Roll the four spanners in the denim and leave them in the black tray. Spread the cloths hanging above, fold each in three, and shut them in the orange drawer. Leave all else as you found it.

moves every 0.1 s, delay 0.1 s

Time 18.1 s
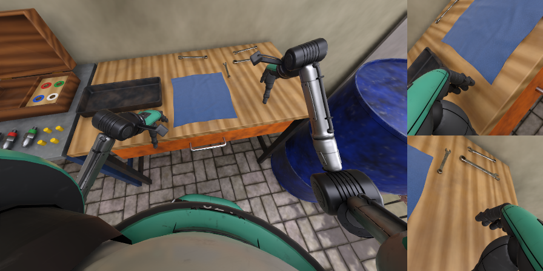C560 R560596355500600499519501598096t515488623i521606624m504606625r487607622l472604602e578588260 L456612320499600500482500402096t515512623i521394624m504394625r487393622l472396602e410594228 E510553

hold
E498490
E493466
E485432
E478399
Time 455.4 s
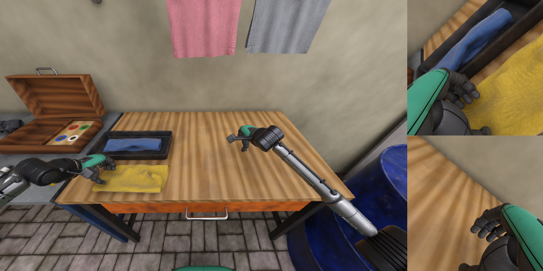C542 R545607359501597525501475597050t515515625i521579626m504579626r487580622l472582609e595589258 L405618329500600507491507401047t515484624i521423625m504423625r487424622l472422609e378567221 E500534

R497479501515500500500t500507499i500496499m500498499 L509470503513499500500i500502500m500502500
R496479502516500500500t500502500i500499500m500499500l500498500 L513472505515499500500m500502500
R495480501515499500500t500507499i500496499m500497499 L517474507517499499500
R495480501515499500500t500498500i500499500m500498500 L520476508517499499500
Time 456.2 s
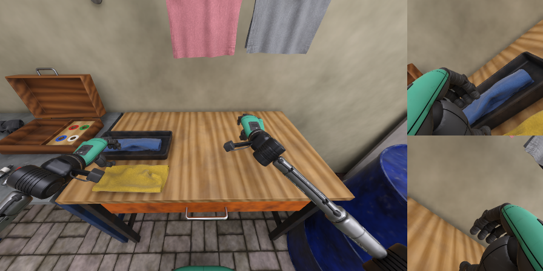C542 R541590362501577564501436577044t515517624i521576625m504576625r487577622l472579609e595593251 L419597337501587549495549413044t515483624i521424625m504424625r487423622l473421609e388582213 E500534

R495484502516500501500 L529483515517499500500
R495485502516500501500e492509492 L530483514517499499500
R494486502516500500500 L530483514517499499500
R494486502516500500500 L529483514517499499500
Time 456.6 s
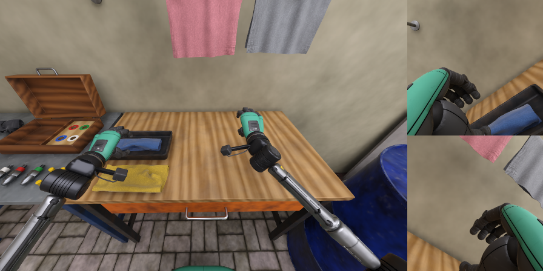C542 R539583363501560580501420560044t515517624i521576626m504576625r487577622l472579609e592596248 L431589343501573569497569428044t515483624i521424625m504424625r487423622l473421609e402595215 E500534

R494485501516499500500 L527484514517500499500
R495486501515500500500 L524485513517500499500
R495486501515500500500 L522485511517499500500
R496489501513500500500 L517486508514499500500
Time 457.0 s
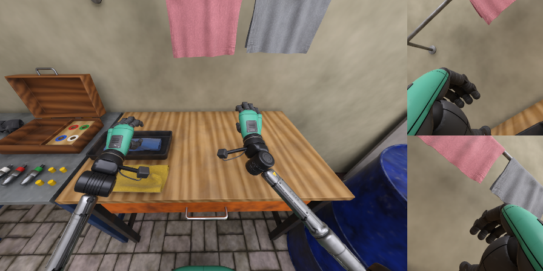C542 R537576364501541591501409541044t515517624i521576626m504576625r487577622l472579609e585601245 L442581350501554584499584446044t515483624i521424625m504424625r487423622l473421609e420605218 E500534

R498494500 L509493504
L502498501503500500500
hold
R500499500 L499500500500500499500
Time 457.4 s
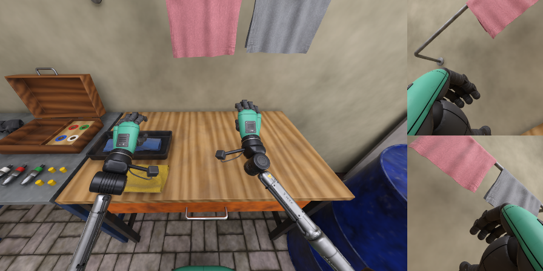C542 R536573365501533594501406533044t515517624i521576626m504576625r487577622l472579609e581603243 L445578351500545589499589455044t515483624i521424625m504424625r487423622l473421609e430608219 E500534

Le494498501
L500500500e485496501
Le478494502
Le474493503
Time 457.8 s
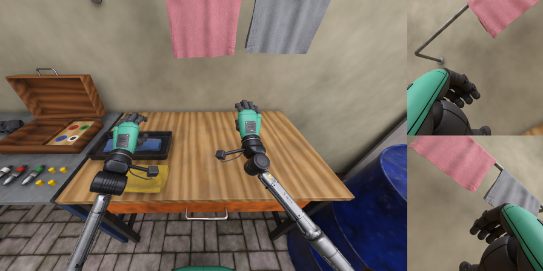C542 R536573365501533594501406533044t515517624i521576626m504576625r487577622l472579609e581603243 L445579351501545589499589455044t515483624i521424625m504424625r487423622l473421609e428608220 E500534

Le471492504
L500500500e469490505
Le467487507
Le465483508
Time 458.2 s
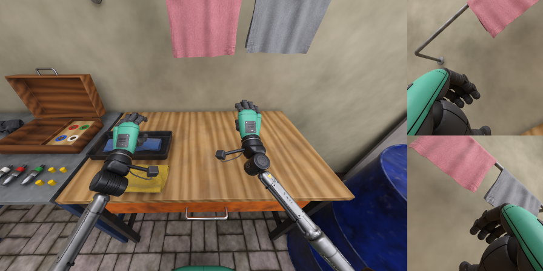C542 R536573365501533594501406533044t515517624i521576626m504576625r487577622l472579609e581603243 L445578351501545589500589455044t515483624i521424625m504424625r487423622l473421609e416604221 E500534

Le463480510
Le462477513
Le462473515
L500500500e464470517
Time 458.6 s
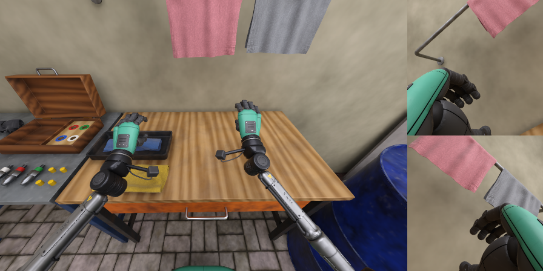C542 R536573365501533594501406533044t515517624i521576626m504576625r487577622l472579609e581603243 L445578351500545589500589455044t515483624i521424625m504424625r487423622l473421609e402596226 E500534

Le467467519
Le470466520
R499497500503500500500 L502496502502500501500e482476518
R498492501508500500500 L509491505509500501500e501500513
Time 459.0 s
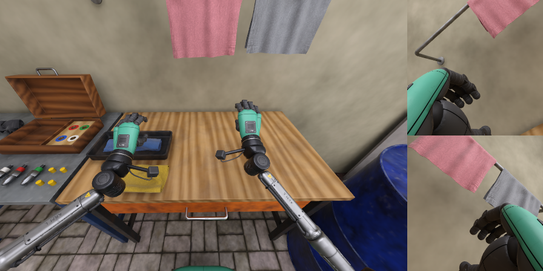C542 R536573365502532595501405532044t515517624i521576626m504576625r487577622l472579609e581603243 L445578351501544590500590456044t515483624i521424625m504424625r487423622l473421609e388583234 E500534

R497487501513500500500 L515486508514500500500
R496486501515500500500 L517485509516500500500
R496486501515500500500 L517484509517500500500
R496486502515500500500 L517485509517500500500
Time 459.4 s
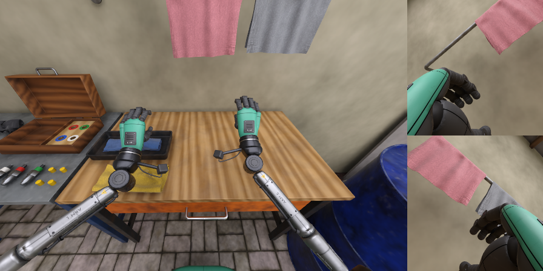C542 R535567365502515599500401515044t515517624i521576626m504576625r487577622l472579609e579604244 L451572355500526597499597474044t515483624i521424625m504424625r487423622l473421609e392587238 E500534

R497486502515500500500 L516485509517500500500
R497486502515500500500 L515485509517501500500
R497486502515499500500 L515485509517501500500
R497486502515499500500 L515485509517500500500
